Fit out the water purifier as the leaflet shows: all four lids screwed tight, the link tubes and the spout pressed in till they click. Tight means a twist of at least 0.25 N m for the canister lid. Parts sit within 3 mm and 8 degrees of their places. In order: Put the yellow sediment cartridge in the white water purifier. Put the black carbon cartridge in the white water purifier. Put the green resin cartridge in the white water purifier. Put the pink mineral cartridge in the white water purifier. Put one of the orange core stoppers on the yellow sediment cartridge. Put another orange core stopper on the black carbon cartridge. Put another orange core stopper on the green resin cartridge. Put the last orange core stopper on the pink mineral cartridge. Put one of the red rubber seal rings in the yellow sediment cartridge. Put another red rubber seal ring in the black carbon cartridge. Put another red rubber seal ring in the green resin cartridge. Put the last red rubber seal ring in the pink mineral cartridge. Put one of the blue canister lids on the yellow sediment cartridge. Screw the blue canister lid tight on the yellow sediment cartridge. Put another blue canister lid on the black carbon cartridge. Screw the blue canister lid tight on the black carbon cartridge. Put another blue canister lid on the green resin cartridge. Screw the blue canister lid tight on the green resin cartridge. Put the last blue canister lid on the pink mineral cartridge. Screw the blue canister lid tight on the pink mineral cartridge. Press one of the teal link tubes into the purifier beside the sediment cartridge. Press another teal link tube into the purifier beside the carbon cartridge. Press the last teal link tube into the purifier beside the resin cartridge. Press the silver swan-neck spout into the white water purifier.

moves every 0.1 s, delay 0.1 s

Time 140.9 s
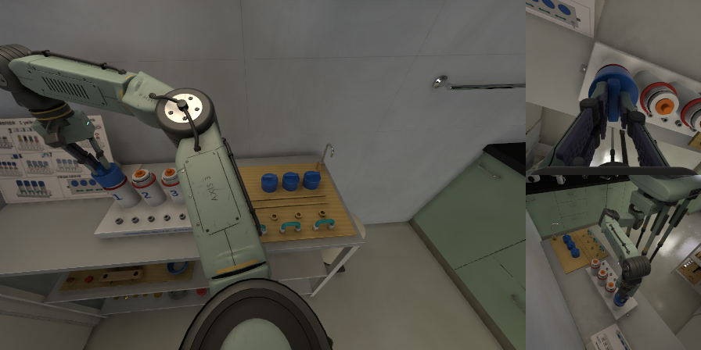C545 R376586347500600500595500532013e462542325 E495545

R500502499500553500500
R500502499500553500500
R499502499500553500500e501505502
R499502499500552500500
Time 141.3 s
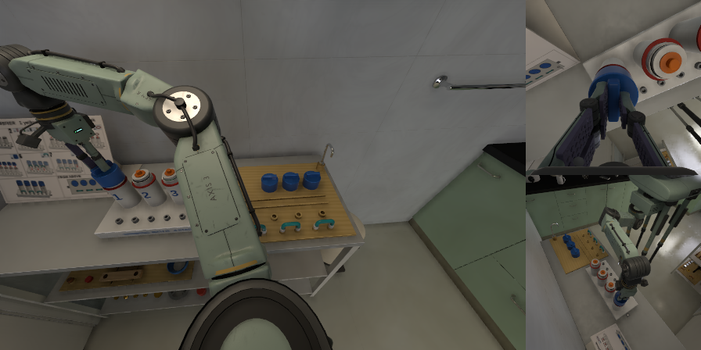C545 R376586347500600500589500455013e462541324 E495545

R499502499500554500500
R499502499500554500500e501494497
R499502499500549500500
R499502499500531500500
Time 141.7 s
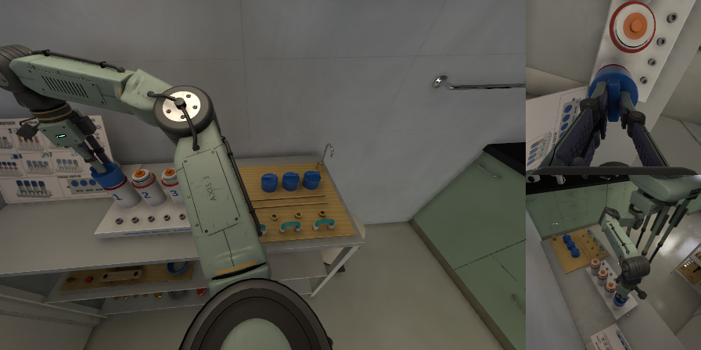C545 R376586347500600500530500404013e462541324 E495545

R499502499500511500500
hold
hold
R499502500500500500540
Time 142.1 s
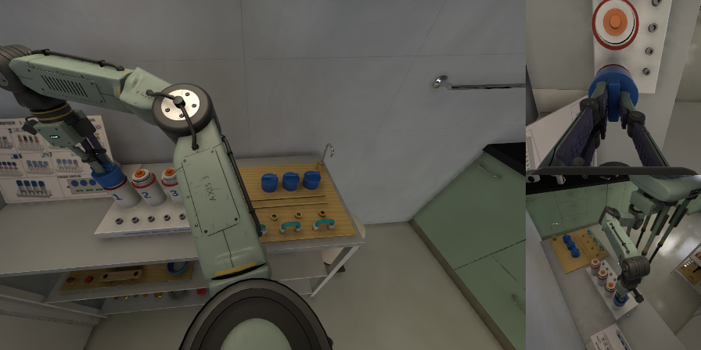C545 R376586347500600500511500401013e462540324 E495545

R499502500500500500540
R500501500500500500540
R500500500501500500540
R500501500500500500540
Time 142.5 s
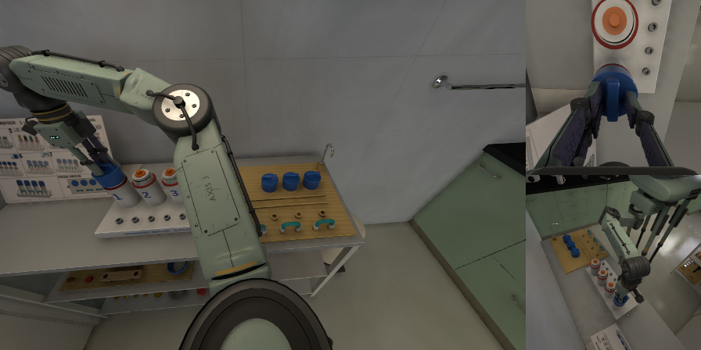C545 R376586347500600500512500401029e462540324 E495545

R500501500500500500535
hold
hold
hold
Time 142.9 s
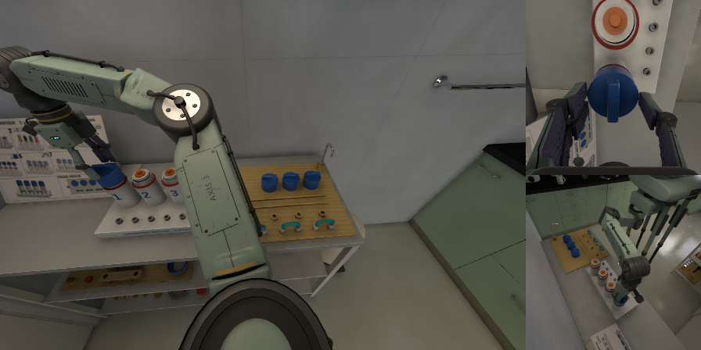C545 R376587347500600500512500401069e462540324 E495545

hold
R500500500500496500500
R500500500500478500500e500501501
R500501500500458500500
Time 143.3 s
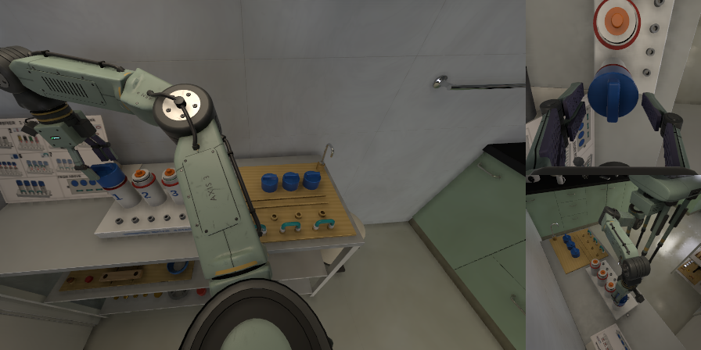C545 R376587347500600500519500402073e462540324 E495545

R500501500500449500500e499507503
R500501500500448500500
R500500500500449500500e499507503
R500501500500448500500
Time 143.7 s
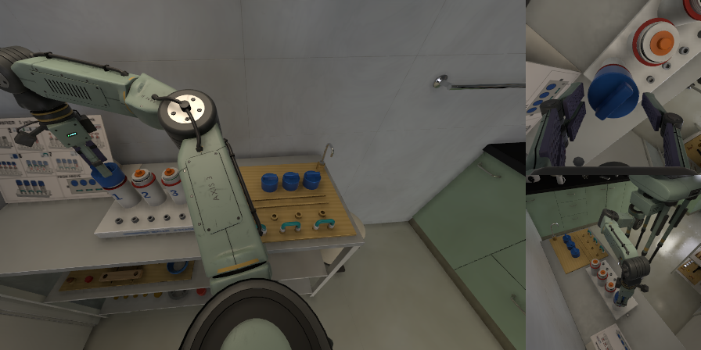C545 R376587347500600500582500442073e462543326 E495545

R500501500500448500500e499506503
R500502500500447499500
R500501500500447500500e498507503
R499501500500447500500
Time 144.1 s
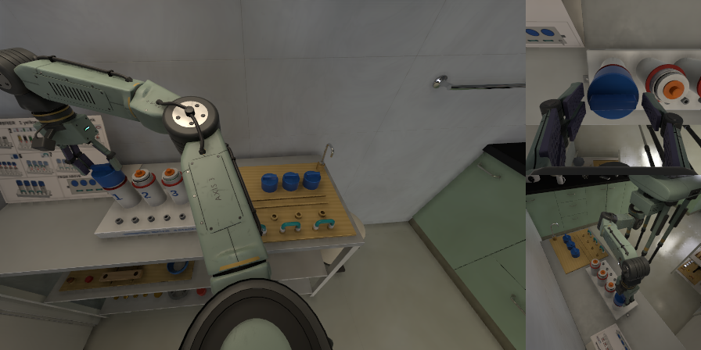C545 R376587347500600500598500518073e462546327 E495545

R500501500500447500500e499505502
R500501500500447500500
R500501500500448500500e500504501
R500502500500448500500
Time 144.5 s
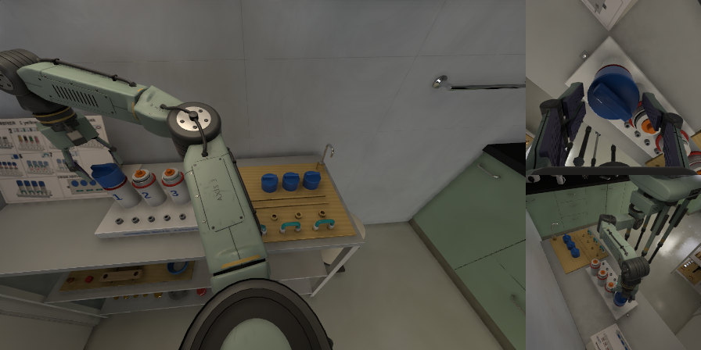C545 R376588347500600500555500583073e462549328 E495545

R500501500501447500500
R500501500500447500500e498506502
R500501500500448500500
R500502500500448500500e500503501
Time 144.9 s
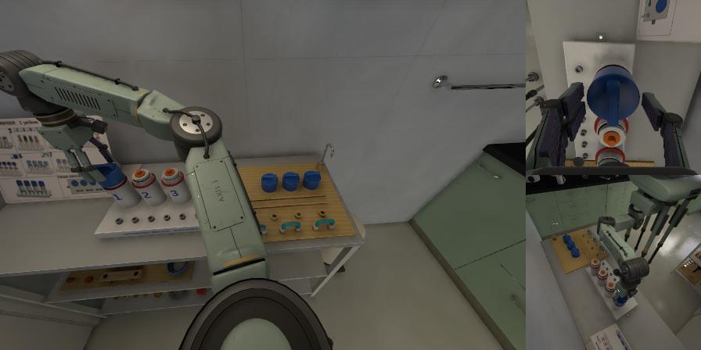C545 R376588347500600500488500599073e461552329 E495545

R500501500500449500500
R500500500500448500500
R500501500500447500500e499504501
R500502500500447500500
